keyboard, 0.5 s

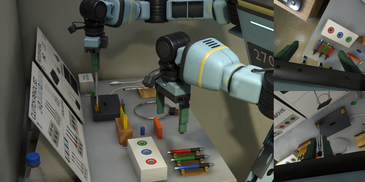R -146 584 1511, 0 100 1, 14 -1 99, 17. L 94 584 1118, 0 100 0, -45 0 89, 110. Base. Camera 795, 0 41 91, 100 0 0

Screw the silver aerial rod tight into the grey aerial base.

R> d1 q63 l1
